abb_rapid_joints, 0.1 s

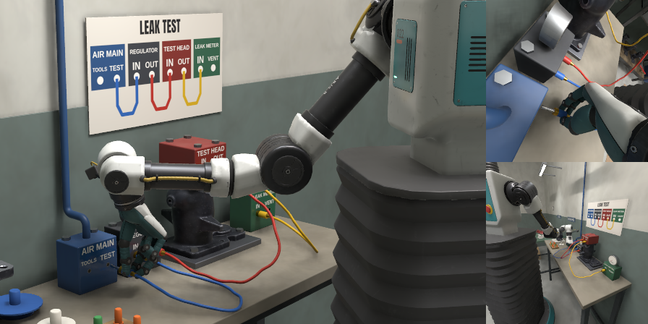R joints 32 5 60 -3 -108 144, 488 -311 850, 27 23 -93, -80 -48 -35, 7, tips 13 35 124, 25 56 126, 6 57 126, -10 43 56, -22 42 51. Torso joints 452. Base. Camera 547 1183 1411, -18 -96 -22, -98 18 1
MoveAbsJ [32.0,5.4,60.5,-2.6,-107.7,143.7], vmax, fine, tool0;
g_MoveTo 7.0;
Set_thumb [13.1,34.6,124.3];
Set_index [25.1,56.4,126.2];
Set_middle [5.7,56.9,125.5];
Set_ring [-9.9,43.4,55.7];
Set_little [-21.7,41.9,50.8];
Set_torso [451.6];
Set_base [0.0,0.0,0.0];

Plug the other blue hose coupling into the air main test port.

MoveAbsJ [31.9,5.4,60.8,-2.6,-107.9,143.7], vmax, fine, tool0;
g_MoveTo 0.0;
Set_thumb [21.8,83.5,94.4];
Set_index [17.6,30.1,112.8];
Set_middle [4.7,32.6,110.9];
Set_ring [-10.0,42.8,55.9];
Set_little [-21.3,41.9,50.8];
Set_base [0.1,0.1,0.0];
